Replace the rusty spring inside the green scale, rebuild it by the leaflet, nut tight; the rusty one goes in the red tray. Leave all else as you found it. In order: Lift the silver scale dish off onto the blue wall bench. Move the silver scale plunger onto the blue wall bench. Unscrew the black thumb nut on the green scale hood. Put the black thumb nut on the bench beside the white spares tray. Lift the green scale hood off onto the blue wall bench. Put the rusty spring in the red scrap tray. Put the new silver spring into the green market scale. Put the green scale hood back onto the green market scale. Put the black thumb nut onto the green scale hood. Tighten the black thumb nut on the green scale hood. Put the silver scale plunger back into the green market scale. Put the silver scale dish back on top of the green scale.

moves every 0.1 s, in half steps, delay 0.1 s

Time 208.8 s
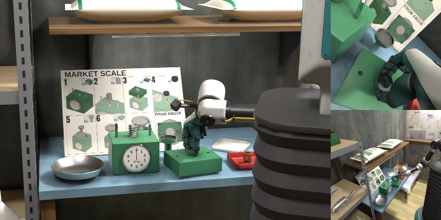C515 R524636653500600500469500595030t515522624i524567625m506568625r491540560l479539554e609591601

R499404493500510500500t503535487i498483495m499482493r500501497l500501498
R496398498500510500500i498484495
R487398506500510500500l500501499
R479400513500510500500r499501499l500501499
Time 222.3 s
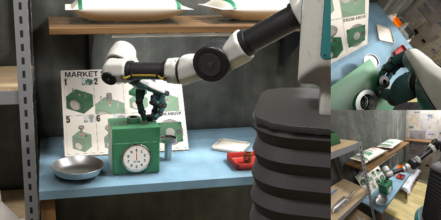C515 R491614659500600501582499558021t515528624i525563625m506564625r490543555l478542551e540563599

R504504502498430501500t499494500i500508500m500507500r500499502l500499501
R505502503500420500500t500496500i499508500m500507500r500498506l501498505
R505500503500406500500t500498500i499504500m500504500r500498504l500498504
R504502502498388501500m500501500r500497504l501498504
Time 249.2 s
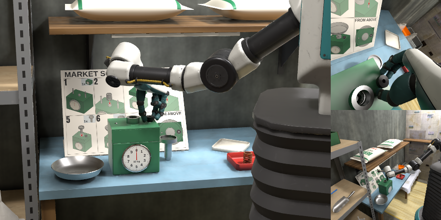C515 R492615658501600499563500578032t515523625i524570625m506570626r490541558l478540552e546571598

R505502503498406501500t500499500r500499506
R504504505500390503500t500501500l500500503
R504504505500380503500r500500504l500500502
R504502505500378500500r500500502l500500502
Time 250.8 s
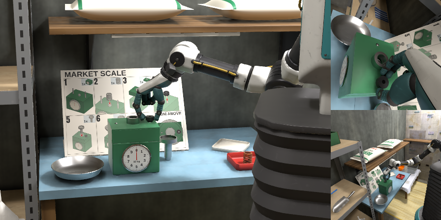C515 R491615659500600500403500525022t515527625i524564626m507564626r490540566l479539560e587579619

Rt502523492i498493497m499493496r500500497
R501502502498508501500t503524491i499490497m499491496
R500502503498518501500t503524492i499489497m500491497r500500497l501500497
R500502503500544500500t504524492m500491497r500500497
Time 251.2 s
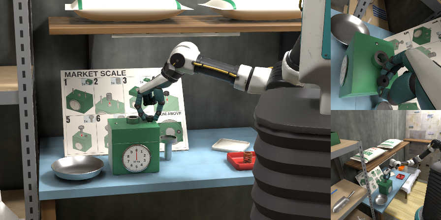C515 R492615659500600500405500531019t514530624i523564625m506563624r490540563l479539556e587580618

R501502502500580500500
R501502502500606500500r500500497l500500498
R503502503500618500500t505524491l500500498
R504502502502624499500
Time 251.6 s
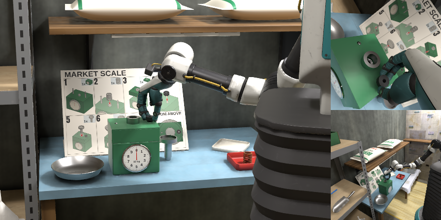C515 R492615659500600499445501584018t513530624i524564625m506562624r491540559l479539553e577586605

R503502500502624499500r499501498l500501498
R503502500502624499500
R503502500502618499500
R503502500500610497500r500501499l500501499
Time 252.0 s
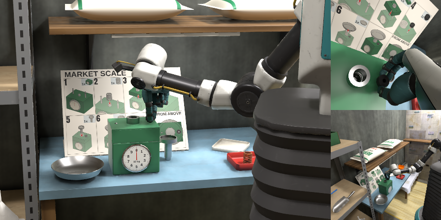C515 R492615658500600499528501596018t514530624i524564625m506562624r490540557l479540552e556580597

R504500502500594497500
R504500502500576497500
R504500502502566499500i498489497r500502499l500501500
R506500500502558499500
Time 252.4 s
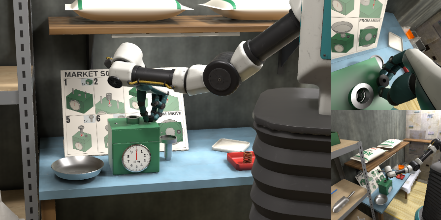C515 R491615658500600499576500564018t514530624i524564625m506562624r490542556l478541551e541565599

R506500500500534500500
R508500501500512500500
Rt505523492i498488496
hold
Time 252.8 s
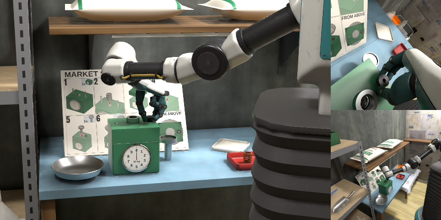C515 R491615658500600499585500552018t514530624i524565625m506562624r490543556l478542551e537560600

Rt503515496i499492498m500494498
R507500502500498500500t500504499i500498499m500499499
R506502500500494500500t499499500i500502500m500502500
R506502500500484500500t500497499i500504500m500504500
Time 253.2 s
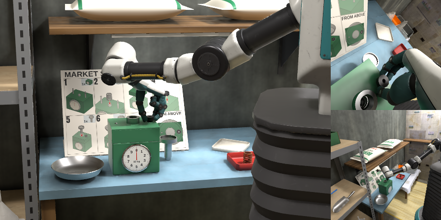C515 R491615658501600500584500554021t514528624i524565625m506563624r490543556l478542551e538560600

R506502500500470500500t500495499i500506500m500506500r500500501l500500501
R506502500498448501500t500495500m500506501r500500503l501498503
R506502500498430501500r500499503l501497504
R507502502500418500500t501499501r500498506l500499504
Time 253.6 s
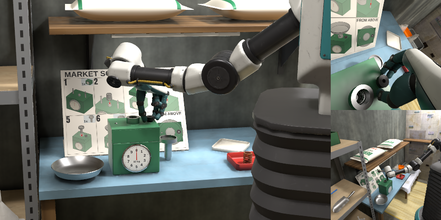C515 R492615658501600499560500580032t514523624i524571625m506570625r490542559l479540554e547572598

R505502503500404500500m501501500r500499504l500499503
R504504505498388501500i500499500r500500504
R504504505498380501500r500500502l500500502
R504502505498376501500r500500502l500500502
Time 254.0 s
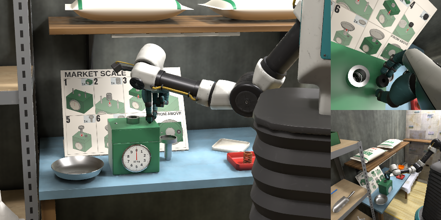C515 R492615659501600499488501599032t515523624i524570625m507571625r490541563l478539557e567585599

R503502503500378503500r500500502
R501502504500382503500r500500502l501500502
R500502503498388501500r500499501
R498502504498394501500r500499501
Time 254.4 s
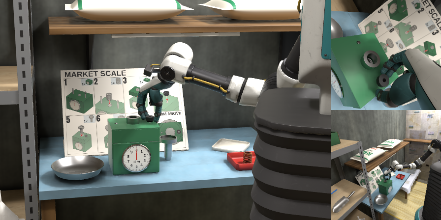C515 R492615659501600501417501556032t515523624i524570625m507571625r490541566l479539559e584584612

R500502503497424503500
R503502503497466503500
Ri500501501
hold
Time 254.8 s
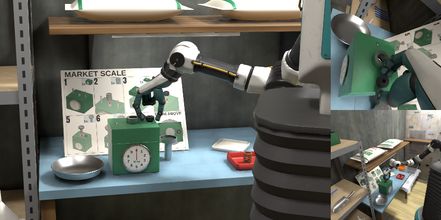C515 R491615659500600501403500524032t515523624i523569625m507571625r490540566l479539560e587579619

Rt500503500i501500501m500498500
Rt500509500i501495500m500491500
R503504503498504501500t500508498i500496499m500497499r500500499l500500499
Rt501517495i499491497m499493497r500500497l500500497
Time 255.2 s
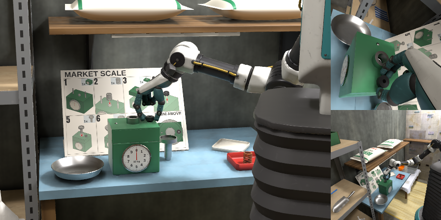C515 R491615659500600500403500526022t515528625i524566625m507565625r490540566l479539559e587579619

R503502503500502500500t502524491i498488496m499491496
R503500503500508500500r500500497
R501500502500520500500r500500497l501501498
R503500503500550500500t503522492i499489497l501501498
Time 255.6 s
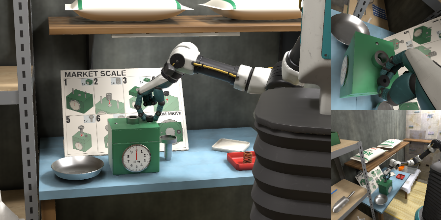C515 R492615659500600499405500532019t514530623i523564625m506563624r491540562l479540556e587580618

R503500503502586499500r500500497l501501498
R503500503502610499500r500500497l500500498
R503500503502620499500l500500498
R504502502502622499500r499501497l500500498
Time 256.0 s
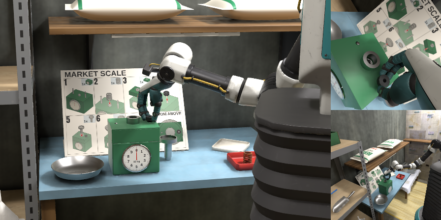C515 R492615658500600499449501586018t515530623i524564625m506563624r491540559l479540553e577586605

R504500502502626499500
R504500502502622499500l500501498
R503500500503618497500
R504500502502606496500r500501499l500501499
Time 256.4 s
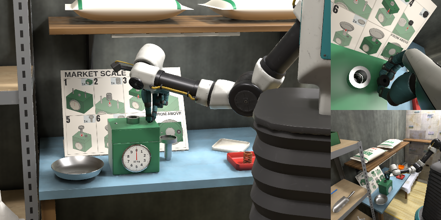C515 R491615658500600499533501594018t515530623i524564625m506564624r490541557l478541551e555579597

R506500500500586497500
R506500500500568500500
R506500500500562500500r500502499
R506500500499552498500
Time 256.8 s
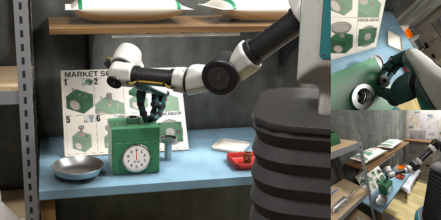C515 R491615658500600499578500563018t515530623i524564625m506564624r490542556l478542551e541565599

R507500499499530498500
R507500499500510500500
hold
hold
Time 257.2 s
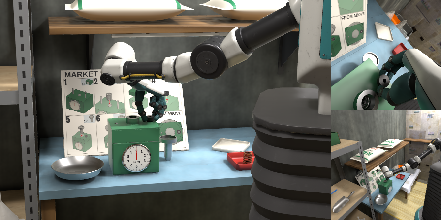C515 R491615658501600499586500552018t515530623i524564625m506564624r490543556l478542551e537559600

R507500499498498501500t502513496i498493498m500495498
R507500499498494501500t500502500i500499500m500499500
R507500499500484500500t500498500i500502500m500502500
R506500500500472500500t500497500i500504500m500504500
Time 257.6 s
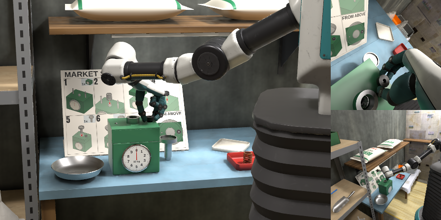C515 R491615658500600499583500556021t515528624i525565625m506564624r490543556l478542551e538561600

R506502500500452500500t499497500i500504500m500505500
R506502500498432501500t499498500m500502500
R506504500498420501500
R505502503498406501500t500498500i500501500m500501500r500498504l501498502
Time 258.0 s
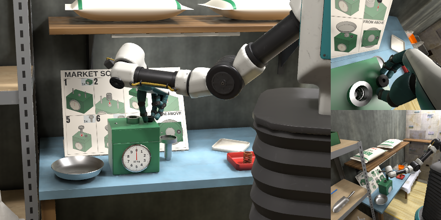C515 R492615658501600499551501586028t514526624i524569625m506568624r490543556l478542551e550575597

R504504505501390502500m500502501l501497503
R504502505501380502500t501498500i499501500r500498507l500498505
R504502505498376501500l500499504
R502502506498376501500m500501500r500500503
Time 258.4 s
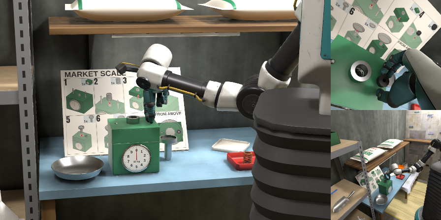C515 R492615658501600499470501595031t515524624i524570625m506570625r490541562l478539556e571586601

R501502504500378503500i500501500r500500502l501500502
R500502503500384503500r500500502
R500502503497390503500l500500502
R500502503497420503500r500500502
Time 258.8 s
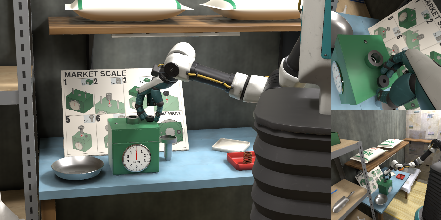C515 R491615659501600501409501541032t515524624i524571625m506570625r490541565l479539558e586582616

R501500504497460503500l500500502
hold
hold
hold
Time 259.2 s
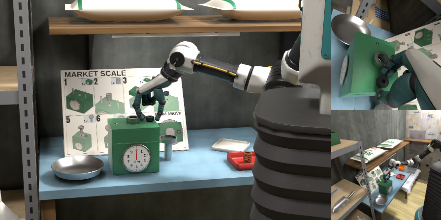C515 R491615659500600500403500524031t515524624i523569625m506571625r490541566l479539560e587579619

R503504500500502500500t500510500i501491500m500489500
R503504500500504500500
Rt500502500i500499500m500499500
R503502503500504500500t501505498i499501499m500502498r500500499l500500499
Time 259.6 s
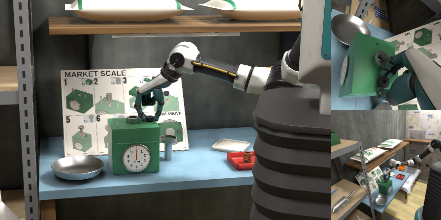C515 R491615659500600500403500526022t515527625i524564625m506564626r490541566l479539560e587579619

R503504503500512500500t502515495i498497498m500497497r500500497l501500497
R503502503500528500500t503523492i499491497m500491496
R503502503500560500500r500500497l501501497
R503502503500594500500t503523493i499490497m500491497r500500497l501500497
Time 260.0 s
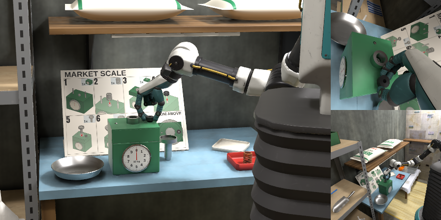C515 R492615659501600500412501547019t515530623i524564624m506563623r490541563l479539557e585582615

R501502502500614500500i498489497
R504502502502622499500r500500497l500500498
R504502502502624499500i498490497m499491497r500500497l500500498
R504502502502624499500t504522492l500500498
